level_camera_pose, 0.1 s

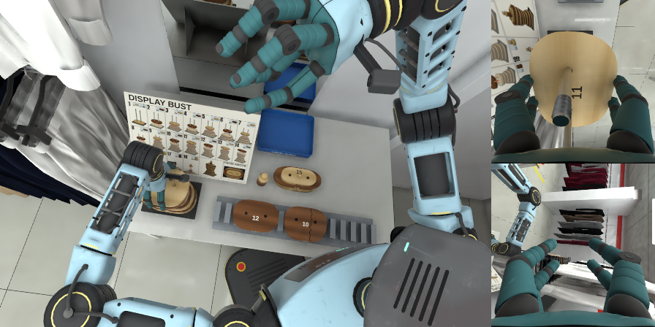R 21 240 182, -86 26 -45, -23 -97 -10, 44, tips 19 -30 131, 19 30 131, -19 30 131, -19 -30 131. L -173 813 214, -1 100 -1, -15 -1 -99, 111, tips 19 64 131, 19 -63 131, -19 -63 131, -19 64 131. Base. Camera 1006, 9 94 34, 100 -9 0
R505560295414526455477403490044t500500500i500500500m500500500r500500500 L457703303499600499485499401111t500500500i500500500m500500500r500500500 B500500500

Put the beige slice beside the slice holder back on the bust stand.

R505560295414525455477403489045m500501500r500499500 L457704303499600499485499401096t500479505i500542503m500543503r500459503
